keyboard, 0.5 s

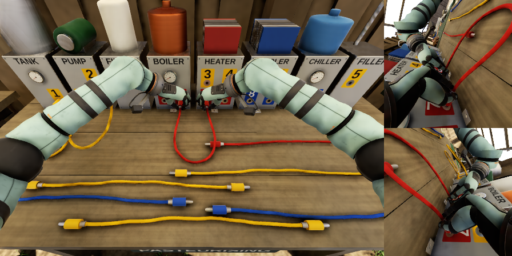R 50 346 441, -11 91 39, -99 -15 7, 7, tips 13 28 105, 18 46 106, 4 51 105. L -39 346 443, 13 92 38, -99 15 -2, 7, tips 14 -28 104, 18 -46 105, 4 -50 106. Base. Head 0 27. Camera 393, 0 71 70, 100 0 0

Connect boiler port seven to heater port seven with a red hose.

R> f1 w2 x7 thumb 2 7 -4 index -1 -4 -2 middle 0 -2 -1 L> d1 f1 w1 x7 thumb 0 -1 0 index -1 1 0 middle 0 0 -1
